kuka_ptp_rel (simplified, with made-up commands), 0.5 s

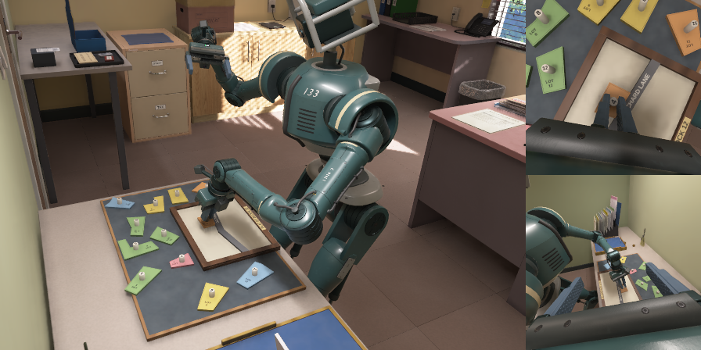R joints 9 60 38 126 -45 87 -36, 296 -256 434, 21 91 -35, 97 -17 15, 110. L joints 57 23 -82 107 -126 69 5, 393 -38 55, 15 -38 -91, -97 -25 -6, 13. Torso joints 371. Base. Camera 787 1065 838, -41 -78 -48, -89 45 4

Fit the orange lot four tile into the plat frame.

L: PTP_REL {A1 -1.09, A2 0.93, A3 0.72, A4 -1.20, A5 2.08, A6 -2.47, A7 -2.05}
L: GRIP(6.6)
